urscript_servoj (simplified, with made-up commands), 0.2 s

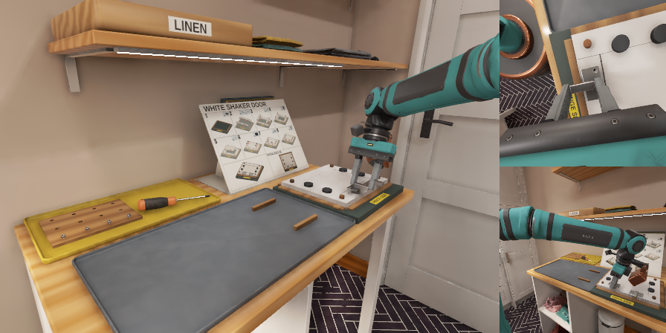R joints 9 -1 106 13 88 46, 590 -28 71, -17 26 -95, 83 55 0, 41. Base. Camera -92 430 352, 94 -18 -30, -19 -98 1
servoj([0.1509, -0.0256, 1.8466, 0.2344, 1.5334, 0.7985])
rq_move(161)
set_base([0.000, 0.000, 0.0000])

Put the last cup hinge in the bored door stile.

servoj([0.1508, -0.0244, 1.8578, 0.2347, 1.5215, 0.7958])
rq_move(183)
set_base([0.000, 0.000, -0.0004])
